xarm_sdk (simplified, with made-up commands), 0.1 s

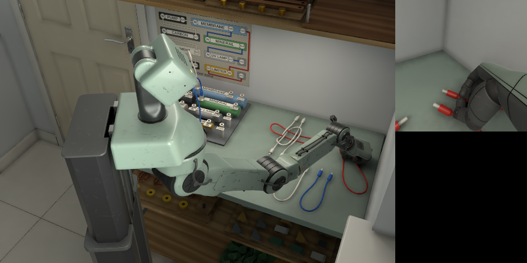R 749 474 -2, -2 34 -94, 100 -7 -5, 0, tips 23 44 129, 25 66 131, 8 52 89, -13 48 80. Base. Camera 136 -785 1249, -1 76 -65, 100 -3 -4
arm.set_servo_cartesian([749.1, 473.6, -2.2, -177.0, -19.9, 85.2])
arm.set_gripper_position(0)
arm.move_thumb(23.0, 44.0, 129.1)
arm.move_index(25.2, 66.0, 130.9)
arm.move_middle(7.7, 52.5, 89.5)
arm.move_ring(-13.4, 48.5, 80.0)
base.move(0.0, 0.0, 0.0)

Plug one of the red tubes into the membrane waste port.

arm.set_servo_cartesian([748.2, 473.6, -7.5, -176.7, -19.7, 85.1])
arm.move_thumb(22.5, 48.5, 126.7)
arm.move_index(25.1, 61.4, 128.5)
arm.move_middle(7.6, 52.5, 88.6)
arm.move_ring(-13.3, 48.5, 79.0)
